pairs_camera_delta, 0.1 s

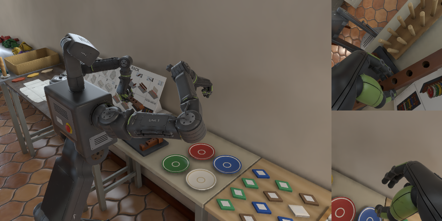R 164 -59 1419, 16 80 58, 76 -48 44, 44, tips 15 17 124, 24 76 126, 6 77 125, -10 40 66, -21 39 60. L -214 -76 1823, 45 64 63, 68 -70 22, 20, tips 15 -28 124, 24 -62 126, 6 -64 125, -10 -41 57, -22 -41 52. Base. Camera 998, -3 -87 -49

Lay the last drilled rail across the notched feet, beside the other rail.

R: position x=+0 y=+0 z=+0 grip=+1 index index_x=+0 index_y=+0 index_z=+0 middle middle_x=+0 middle_y=+0 middle_z=+0 ring ring_x=+0 ring_y=+0 ring_z=+0 little little_x=+0 little_y=+0 little_z=+0 | L: position x=+20 y=+11 z=-50 rotation rx=+1.2 ry=-0.1 rz=-1.9 grip=-15 thumb thumb_x=+1 thumb_y=-13 thumb_z=-4 index index_x=-1 index_y=+9 index_z=-2 middle middle_x=-1 middle_y=+6 middle_z=-3 ring ring_x=+0 ring_y=-2 ring_z=-1 little little_x=+1 little_y=+1 little_z=+1 | base forward=+0 left=+0 turn_left=+0.0
